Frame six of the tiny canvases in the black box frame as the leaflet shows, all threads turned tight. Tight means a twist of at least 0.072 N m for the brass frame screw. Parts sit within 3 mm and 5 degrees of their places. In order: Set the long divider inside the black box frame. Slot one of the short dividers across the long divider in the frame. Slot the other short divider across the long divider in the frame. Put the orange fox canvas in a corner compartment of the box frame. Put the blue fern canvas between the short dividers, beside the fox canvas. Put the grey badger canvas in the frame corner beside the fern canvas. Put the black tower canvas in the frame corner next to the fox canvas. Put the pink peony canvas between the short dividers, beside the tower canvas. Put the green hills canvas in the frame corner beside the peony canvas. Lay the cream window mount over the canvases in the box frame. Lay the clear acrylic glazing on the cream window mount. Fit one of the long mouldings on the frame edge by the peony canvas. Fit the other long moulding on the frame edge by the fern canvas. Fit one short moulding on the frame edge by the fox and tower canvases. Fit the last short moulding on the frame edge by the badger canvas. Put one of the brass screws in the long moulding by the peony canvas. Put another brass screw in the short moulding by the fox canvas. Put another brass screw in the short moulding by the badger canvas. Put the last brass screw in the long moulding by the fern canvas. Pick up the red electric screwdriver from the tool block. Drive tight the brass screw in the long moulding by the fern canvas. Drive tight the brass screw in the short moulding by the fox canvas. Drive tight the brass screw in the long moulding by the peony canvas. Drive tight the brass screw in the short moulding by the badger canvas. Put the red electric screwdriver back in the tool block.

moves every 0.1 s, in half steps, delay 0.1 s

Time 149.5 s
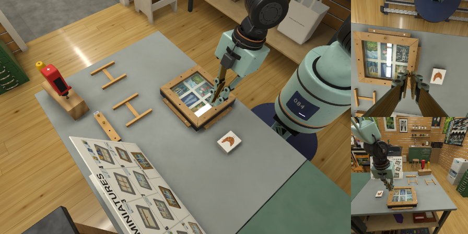C559 R538662367481597487562501422007e612480396

hold
hold
R498500500
hold
hold
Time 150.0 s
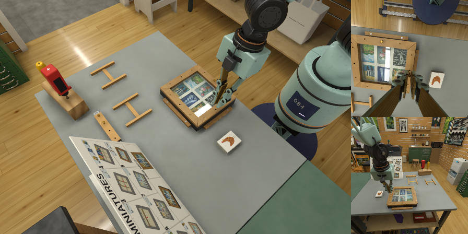C559 R539664367484598487563500422007e611480395

hold
R500516498502500502500
R500528498507500503500
R498524498
hold
R502504502500500502500
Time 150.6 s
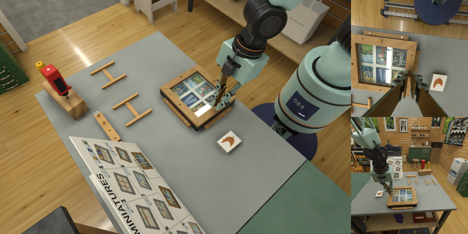C559 R539668366483598490562503422007e608482393

R502510500
R500512500
R500510500
R500506500
hold
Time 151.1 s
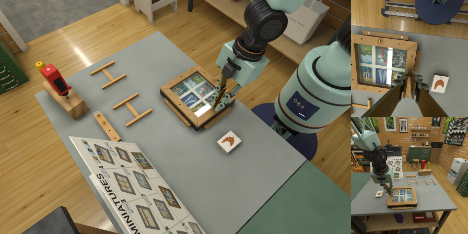C559 R539670367482598490562504422007e606483392

hold
R500508500
R500516500500500500510
R500514500500500500508
hold
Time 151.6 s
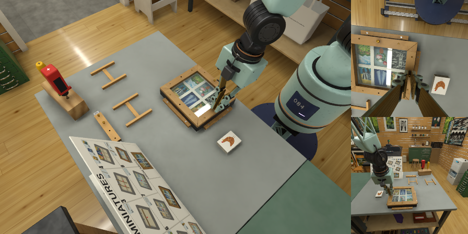C559 R539673367482598490562504422007e604484391

hold
R498496500
R494470499
R483442498
R447446494
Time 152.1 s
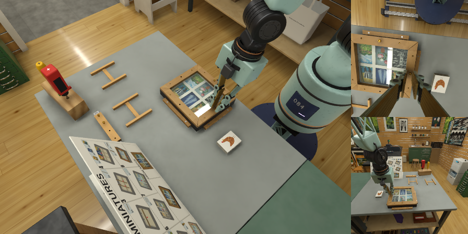C559 R538669367482598490562504422016e606483392

R403470489500500498503
R376494485500500498503
R369496485498500500500
R369500483
R367502485498500502500
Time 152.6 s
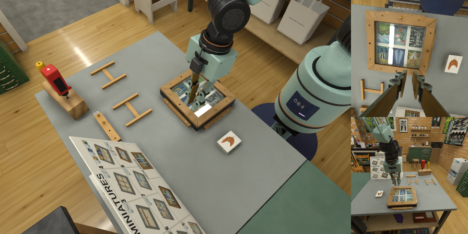C559 R512662363484598490562502422019e599486392

R367502485
R367502485497500505500
R367502483
R369500485
R367502483
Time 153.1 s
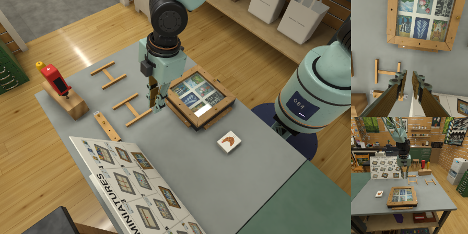C559 R478662360486598489563500422019e578499390

R367502483
R367502483497500505500
R371504484
R380518486
R396536487497502507500
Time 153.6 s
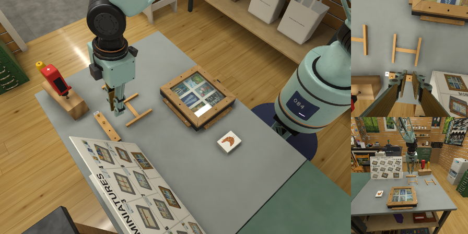C559 R444662356487598488563499422019e557516388

R430554491
R464560494
R487542497
R496518499
R500500500
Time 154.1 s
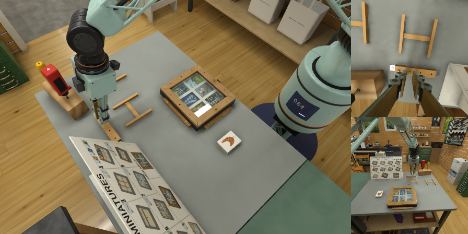C559 R432674354485598488562500422019e544531386

R500500500498500502500
hold
hold
R502512500500500500497
R502524500
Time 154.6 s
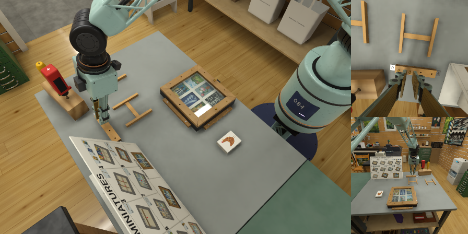C559 R432674354484598487562500422019e545530386

R500530498
R498522498
R500512500
hold
hold
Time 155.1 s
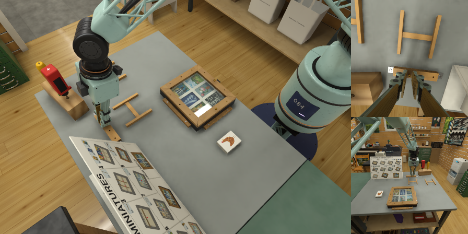C559 R432679354484598487562500422016e543533386

hold
R500500500500500500484
hold
hold
hold
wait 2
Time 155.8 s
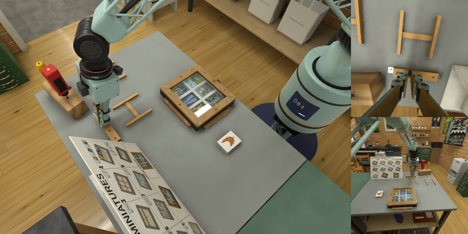C559 R432679354484598487562500422008e543533386

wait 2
R500482500
R500460500
R500434502
R505426503
R527432518
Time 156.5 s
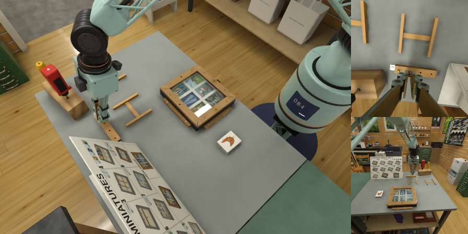C559 R432672354483598487562500422007e546529386

R552448537
R579472558
R596490568
R603500575
R603500575
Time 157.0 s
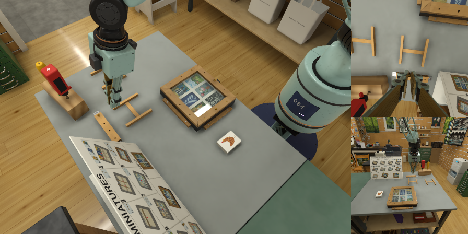C559 R447661365481597486562501422007e559513393

R603500575
R603500575
R603500573
R603502573
R603502573
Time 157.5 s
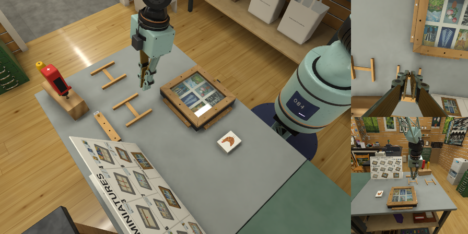C559 R474661384481597486562501422007e576498404

R603500573
R601500573
R594504569
R571516551
R544524531
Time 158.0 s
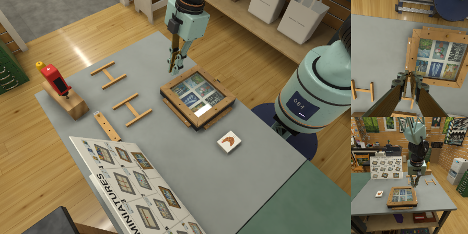C559 R500661403481597486562501422007e591488414

R518522514
R505510505
hold
hold
hold
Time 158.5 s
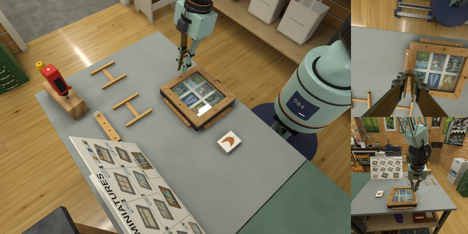C559 R506664408484598487562500422007e592488416

hold
R500514500
R500528498
R500528498
R502516500
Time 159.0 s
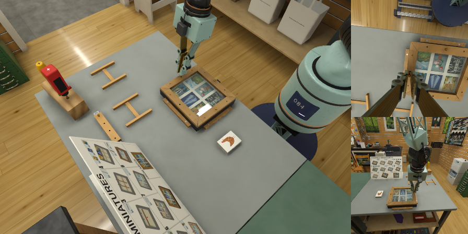C559 R506668407484598487562500422007e589489416

R500510500
R498512500
R500508500
hold
hold
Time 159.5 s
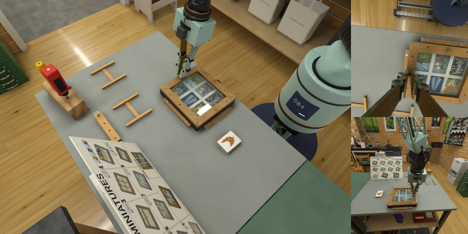C559 R506671407484598487562500422007e587491416

hold
R500508500
R500516500500500500510
R500514500500500500508
hold
hold
